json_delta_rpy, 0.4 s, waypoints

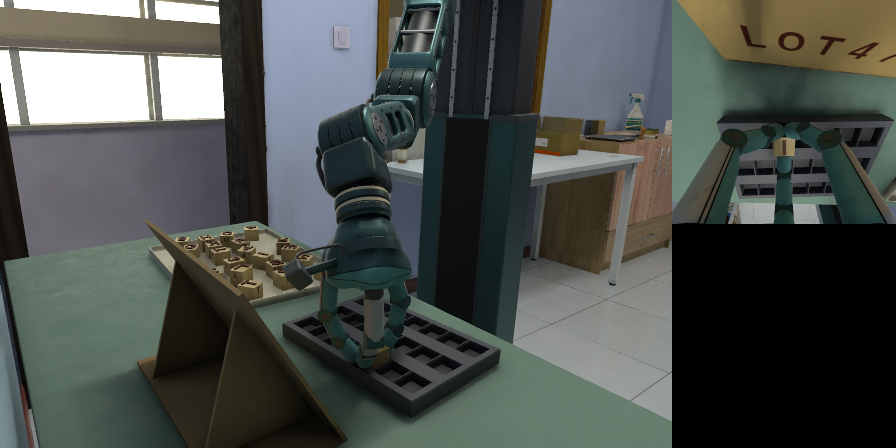R 572 260 39, -3 -3 -100, -56 -83 4, 21, tips 0 -9 151, 8 5 152, -32 19 153. Base. Camera 960 600 332, -69 -68 -27, -70 71 1

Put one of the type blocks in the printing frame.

{"arm": {"position": {"x": -0.1, "y": -0.2, "z": 0.3}, "grip": 0.26, "thumb": {"thumb_x": 0.0, "thumb_y": -9.9, "thumb_z": -0.6}, "index": {"index_x": 6.0, "index_y": 4.0, "index_z": 0.0}, "middle": {"middle_x": -9.7, "middle_y": 5.6, "middle_z": 0.0}}, "base": {"forward": 0.1, "left": 0.0, "turn_left": 0.0}}
